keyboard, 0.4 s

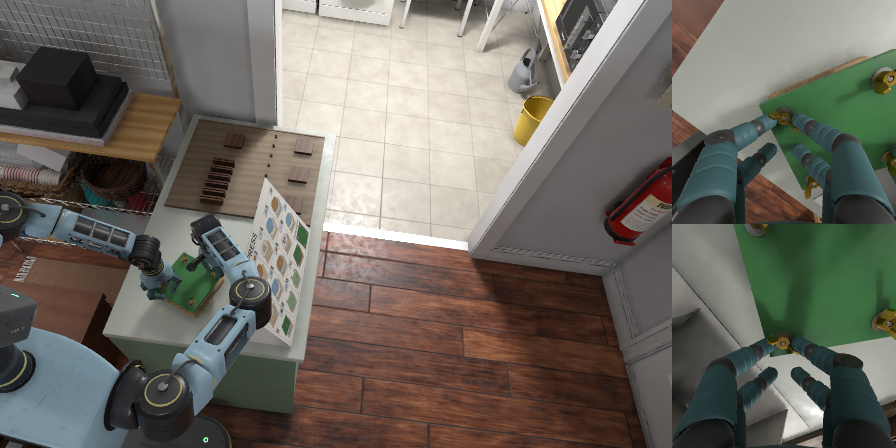R -253 1247 653, 0 100 0, -79 0 61, 16, tips 19 -16 131, 19 16 131, -19 15 131, -19 -15 131. L -397 1246 576, 0 100 0, 76 0 65, 15, tips 19 16 131, 19 -15 131, -19 -16 131, -19 16 131. Base. Camera 2142, 8 83 56, 100 -9 0

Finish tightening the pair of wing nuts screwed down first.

R> s1 e2 x15 thumb 1 1 -1 L> x14 index 0 -1 -1
